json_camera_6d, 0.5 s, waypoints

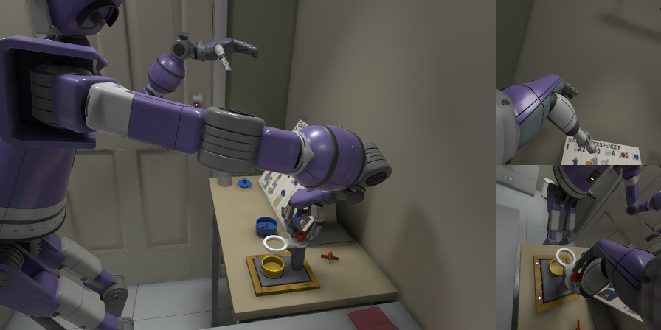R 125 159 696, -6 92 40, -88 -23 41, 20, tips 16 29 124, 23 64 125, 5 63 124, -10 43 56. L -21 -352 1002, 68 65 -35, -73 63 -25, 96, tips 15 12 123, 21 -106 124, 4 -106 125, -13 -107 122. Base. Camera 532, 6 -91 -40
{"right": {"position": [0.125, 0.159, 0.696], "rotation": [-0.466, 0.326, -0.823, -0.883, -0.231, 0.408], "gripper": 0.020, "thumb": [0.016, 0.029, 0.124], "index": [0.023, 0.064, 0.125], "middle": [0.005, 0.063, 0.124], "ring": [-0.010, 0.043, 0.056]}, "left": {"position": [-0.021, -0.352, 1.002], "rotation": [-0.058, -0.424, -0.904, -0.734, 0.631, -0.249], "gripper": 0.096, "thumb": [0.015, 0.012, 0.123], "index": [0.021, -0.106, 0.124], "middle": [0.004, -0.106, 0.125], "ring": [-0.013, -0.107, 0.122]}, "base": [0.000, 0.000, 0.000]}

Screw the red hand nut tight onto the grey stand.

{"right": {"position": [0.124, 0.158, 0.698], "rotation": [-0.999, -0.047, -0.026, -0.004, -0.400, 0.916], "gripper": 0.006, "thumb": [0.017, 0.061, 0.111], "index": [0.021, 0.049, 0.120], "middle": [0.006, 0.050, 0.119], "ring": [-0.010, 0.043, 0.055]}, "left": {"position": [-0.021, -0.352, 1.002], "rotation": [-0.062, -0.431, -0.900, -0.738, 0.627, -0.250], "gripper": 0.096, "thumb": [0.015, 0.012, 0.123], "index": [0.021, -0.106, 0.124], "middle": [0.004, -0.106, 0.125], "ring": [-0.013, -0.107, 0.122]}, "base": [0.000, 0.000, 0.000]}
